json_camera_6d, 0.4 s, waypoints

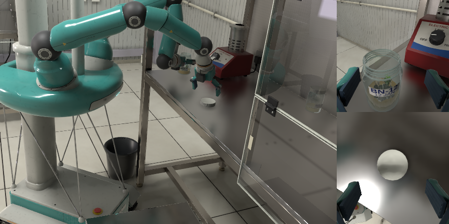R 160 -87 1584, 13 69 71, 85 29 -44, 96. L 95 -271 1924, 49 -17 85, 85 28 -44, 96. Camera 1414, 9 -90 -43
{"right": {"position": [0.160, -0.087, 1.584], "rotation": [0.507, -0.665, 0.549, 0.852, 0.290, -0.436], "gripper": 0.096}, "left": {"position": [0.095, -0.271, 1.924], "rotation": [0.168, -0.943, -0.287, 0.854, 0.285, -0.436], "gripper": 0.096}}

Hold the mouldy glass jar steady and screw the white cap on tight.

{"right": {"position": [0.165, -0.075, 1.601], "rotation": [0.507, -0.659, 0.555, 0.852, 0.288, -0.437], "gripper": 0.086}, "left": {"position": [0.086, -0.268, 1.938], "rotation": [0.136, -0.932, -0.335, 0.883, 0.267, -0.386], "gripper": 0.096}}
